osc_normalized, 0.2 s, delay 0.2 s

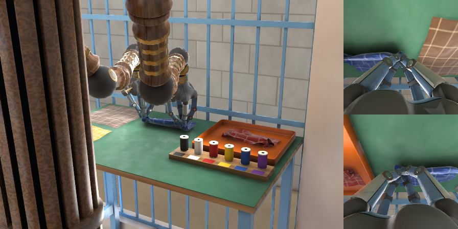R 725 48 35, 12 0 -99, 69 72 9, 0, tips 0 -5 180, 12 1 177, 1 9 180, -12 2 179. L 718 255 36, 12 0 -99, -71 70 -9, 1, tips 0 7 182, 8 -3 182, 1 -13 177, -8 -3 179. Base. Camera -643 -751 618, 80 50 -33, 52 -85 -2

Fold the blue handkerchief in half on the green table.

[0.003, 0.002, 0.031, -0.006, -0.029, 0.000, 1.00, 0.000, 0.000, 0.000, 0.000, 0.000, 0.000, 0.000, 0.000, 0.000, 0.000, 0.000, 0.000, 0.006, -0.004, 0.027, -0.008, -0.022, 0.000, 1.00, 0.000, 0.000, 0.000, 0.000, 0.000, 0.000, 0.000, 0.000, 0.000, 0.000, 0.000, 0.000, 0.000, 0.000, 0.000]
